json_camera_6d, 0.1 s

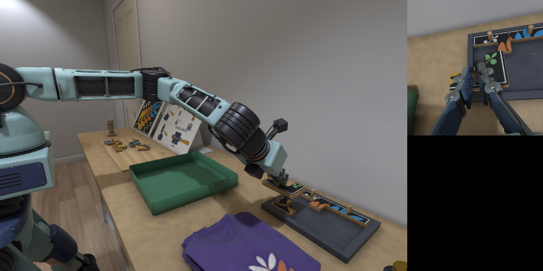R 216 120 563, 55 49 67, 68 20 -70, 11. Base. Camera 385, 0 -96 -27
{"arm": {"position": [0.216, 0.120, 0.563], "rotation": [0.481, -0.847, 0.228, 0.683, 0.199, -0.703], "gripper": 0.011}, "base": [0.000, 0.000, 0.000]}

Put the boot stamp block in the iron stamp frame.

{"arm": {"position": [0.257, 0.135, 0.515], "rotation": [0.486, -0.847, 0.216, 0.663, 0.197, -0.722], "gripper": 0.000}, "base": [0.000, 0.000, 0.000]}
